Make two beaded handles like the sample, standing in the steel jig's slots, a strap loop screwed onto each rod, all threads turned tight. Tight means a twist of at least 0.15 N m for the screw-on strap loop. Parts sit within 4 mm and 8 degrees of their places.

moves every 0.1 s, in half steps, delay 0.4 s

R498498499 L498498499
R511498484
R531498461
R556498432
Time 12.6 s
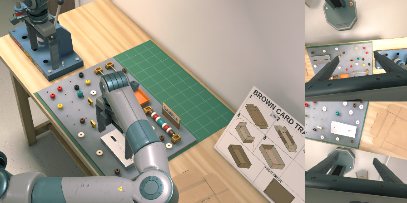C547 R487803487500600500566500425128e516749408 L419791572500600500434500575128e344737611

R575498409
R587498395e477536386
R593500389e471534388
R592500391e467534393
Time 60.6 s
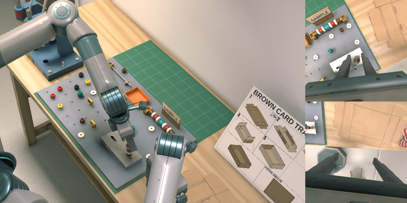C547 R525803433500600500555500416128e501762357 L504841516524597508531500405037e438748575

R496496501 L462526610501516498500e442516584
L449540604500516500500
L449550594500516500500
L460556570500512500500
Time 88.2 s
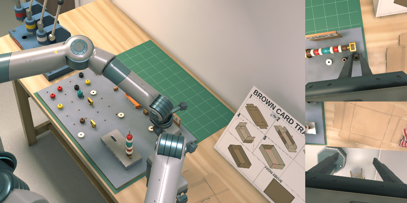C547 R526803433500600500555500416128e501762357 L537856532520597516562500421024e450768559

L403390459
L398396457
L394400454
L396406457
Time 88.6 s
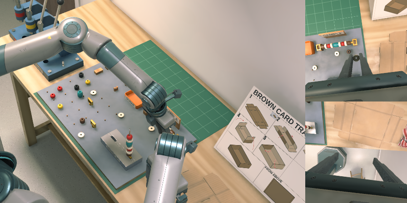C547 R525803433500600500555500416128e501762356 L526836527521596516561500421024e445751564

L400414458
L416436465
L437466474
L459490483
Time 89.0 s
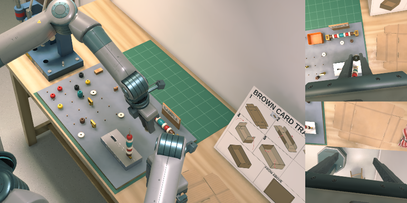C547 R525803433500600500555500416128e501762357 L511822520521596516561500421024e438736567

hold
hold
hold
L496498501
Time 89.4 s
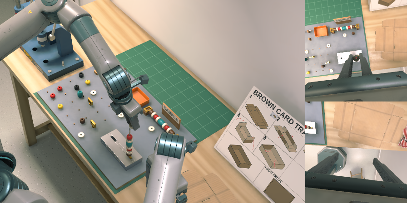C547 R525803433500600500555500416128e501762357 L500814515521596516562500421024e434728568

hold
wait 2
L498500501
L498504501
L496508501
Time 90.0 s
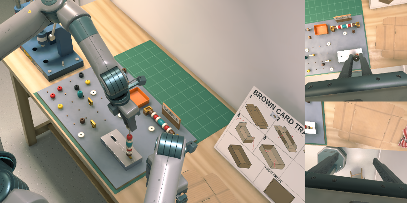C547 R525803433500600500555500416128e501762357 L499815515520597516562500421024e433728568

L496512501
L496512501
L498512501
hold
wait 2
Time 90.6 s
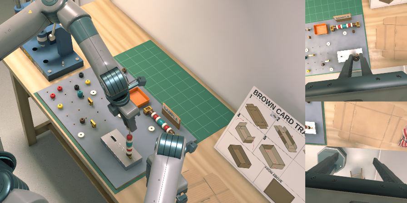C547 R525803433500600500555500416128e501762357 L499816515520597516562500421024e434729569

L496498499
hold
hold
hold
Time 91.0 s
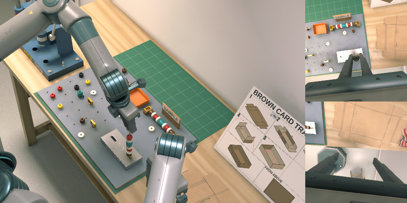C547 R525803433500600500555500416128e501762357 L499818515520597516562500421024e434730569

L498516501
L498532501e509516496
L498544501e514522495
L498540501
L496526499
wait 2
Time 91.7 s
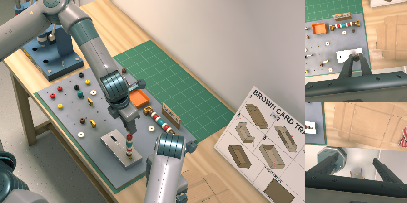C547 R525803433500600500555500416128e501762357 L499821515520597516562500421024e435731568

hold
hold
L498498501500500500513
hold
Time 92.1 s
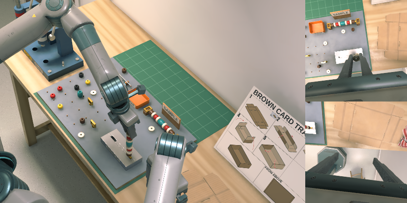C547 R525803433500600500555500416128e501762357 L499825515520597516562500421024e436733568

hold
hold
L508494508
L527488524
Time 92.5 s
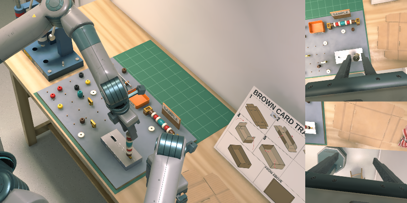C547 R525803433500600500555500416128e501762357 L499825515520597516562500421037e436733568

L547492540500502500500
L564506553500506500500
L573532559501510498500
L576556562501512498500
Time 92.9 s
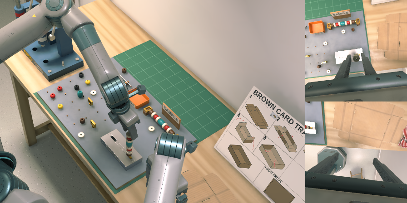C547 R525803433500600500555500416128e501762357 L501825516520597516562500421037e436733569

L574574562499514498497
L570586561499516498500
L567592558501518498500
L564592555501518498500
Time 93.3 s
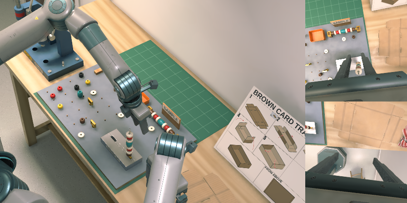C547 R525803433500600500555500416128e501762357 L512829525520597515558500419037e438740571

L558582547501514498500
L547570540
L534548528501504496500
L518526517
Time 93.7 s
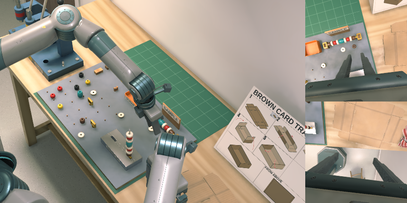C547 R525803433500600500555500416128e501762357 L524843535521597513550500414034e441754573

hold
hold
hold
hold
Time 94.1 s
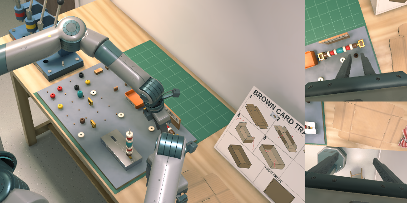C547 R526803433500600500555500416128e500762356 L531853540523597512547500412034e444763572

L496528501
L496556501e509532490
L494564500e509536490
L496546501e506530493
L496522499e503522497
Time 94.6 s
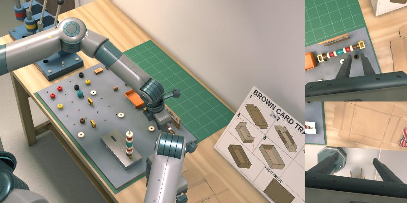C547 R525803433500600500555500416128e501762356 L531855540523597512547500412034e444763572

L496508499e504512495
hold
L498498501500502500466
hold
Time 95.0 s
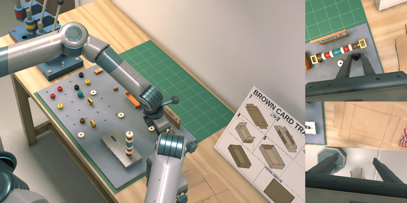C547 R526803433500600500555500416128e501762356 L531863540523597512547500412034e445768571

hold
hold
hold
L496498499
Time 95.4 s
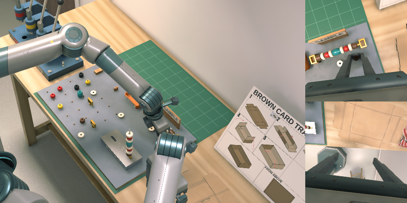C547 R525803433500600500555500416128e501762357 L531863540523597512546500411034e445768571

L496494499
L496466499
L493432496
L481398486
L463382475
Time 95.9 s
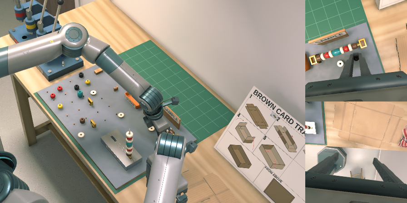C547 R525803433500600500555500416128e501762357 L531863540523597512546500411019e445768571

L448376461
L435380451
L425388442
L417394438
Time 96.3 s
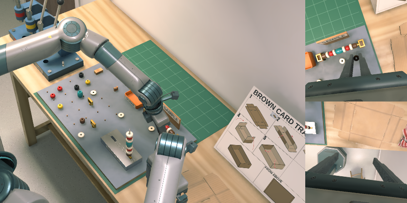C547 R525803433500600500555500416128e501762357 L529850539524596512546500411019e442759573

L413398432e473416493
L411402432e473418486
L414410435
L421422441
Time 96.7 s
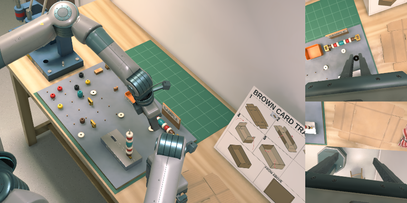C547 R525803433500600500555500416128e501762356 L518831530524596512546500411019e437744574

L438450454
L457478469
L476498483
L488502492
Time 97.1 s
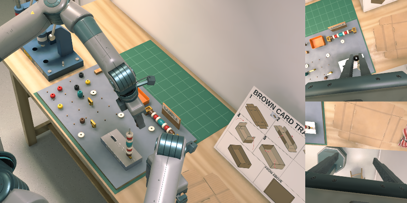C547 R525803433500600500555500416128e501762357 L503815518524596512546500411019e432731572

hold
hold
hold
hold
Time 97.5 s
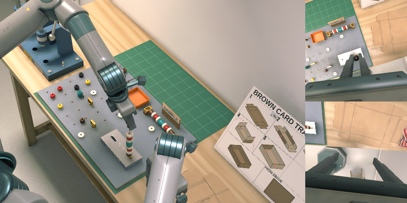C547 R525803433500600500555500416128e501762357 L499814515523597512546500411019e432728571

L498500501
L498504501
L498508499
L498512499
L498514499
L498512501
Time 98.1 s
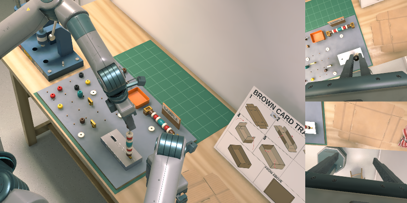C547 R525803433500600500555500416128e501762357 L499814515523597512546500411019e432728571

hold
L496502501
hold
hold
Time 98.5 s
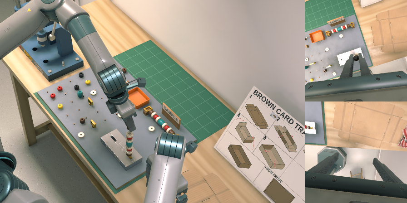C547 R525803433500600500555500416128e501762357 L499816515523597512546500411019e432729571

hold
L498510499
L498522499
L498530499
L498526501
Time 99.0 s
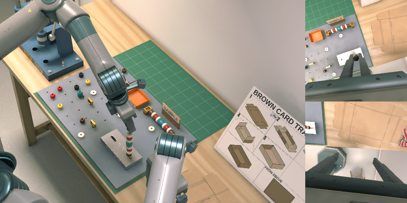C547 R525803433500600500555500416128e501762357 L499817515523597512546500411019e432730571

L496518501
hold
hold
hold
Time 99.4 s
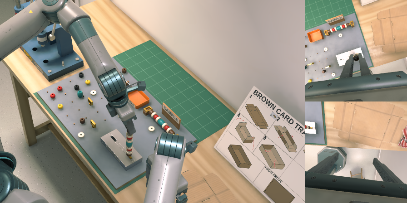C547 R525803433500600500555500416128e501762357 L499820515523597512546500411019e434732571

hold
L498498499500498500514
hold
hold
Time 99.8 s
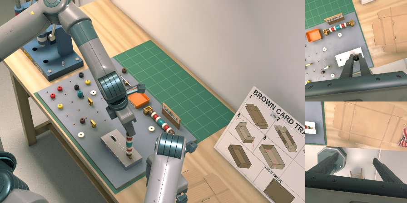C547 R525803433500600500555500416128e501762357 L499822515523597512546500411019e434733572

hold
L483492495500502500500
L461484485
L434484482499508502500
L415492491497520503500e471482529
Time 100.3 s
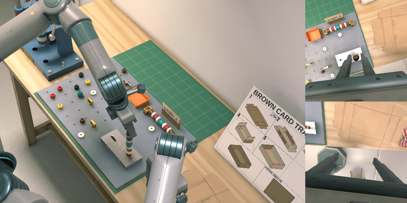C547 R525803433500600500555500416128e501762357 L499822514523597512547500412033e434733571

L409510514496538507497
L412530542495560511500
L418548563496576515500
L429560576498586516500
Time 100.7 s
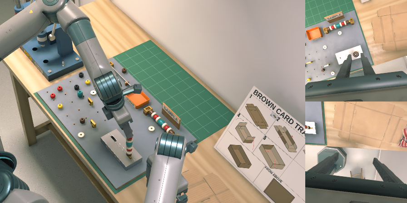C547 R525803433500600500555500416128e501762357 L493821512523597512545500411033e431730573

L436564582500588516495
L444566584503590518500
L447566587505590518500e454566570
L452568591508590517500e459560557
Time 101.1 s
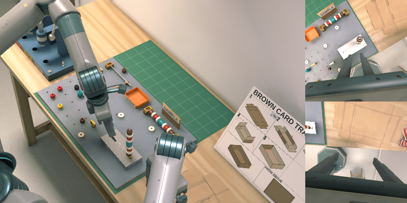C547 R525803433500600500555500416128e501762357 L478827520519598501506500400030e423736589

L455568596508588515500e459554551
L455570597509584513500e461550545
L458564592508568510500e462546539
L464556579506546508500
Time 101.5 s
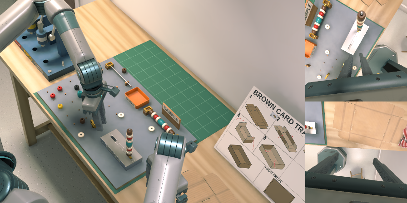C547 R525803433500600500555500416128e500762356 L470837532509599496463500407025e414747602

L474540557505526504500
hold
hold
hold
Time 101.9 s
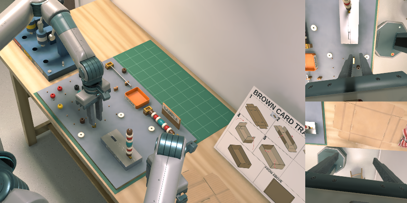C547 R525803433500600500555500416128e500762356 L464848548501600498426500433025e407755609

hold
hold
L497530503
L497556503
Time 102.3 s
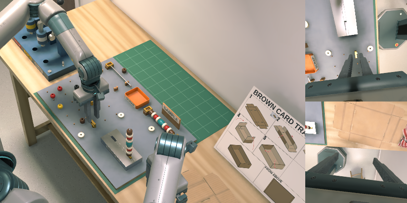C547 R525803433500600500555500416128e500762356 L461852553500600500421500438025e405757611

L497564503
L498548501
hold
L498508499498500499475
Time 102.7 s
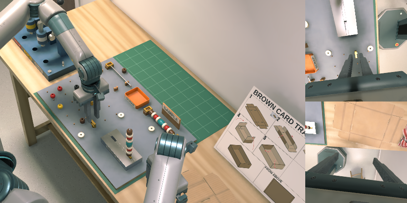C547 R525803433500600500555500416128e500762356 L461854553500600500421500438025e406759611

hold
L498500501
hold
L498494501
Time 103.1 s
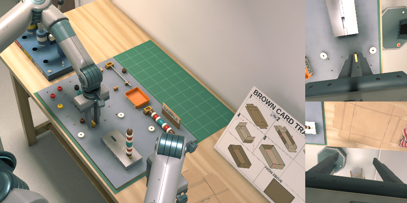C547 R526803433500600500555500416128e500762356 L461862554500600500421500438025e407763611

L498470501
L501440498501496498500e495460496
L509410488501482498500e502438486
L521394475500466500500e515432475
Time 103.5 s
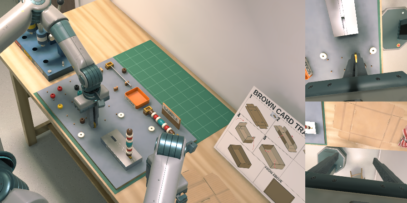C547 R525803433500600500555500416128e500762356 L461862554500600499421499438008e406763611

L531398461499444502500e528436464
L540408453499428502500
L545422448500416500500
L548428447500412500500
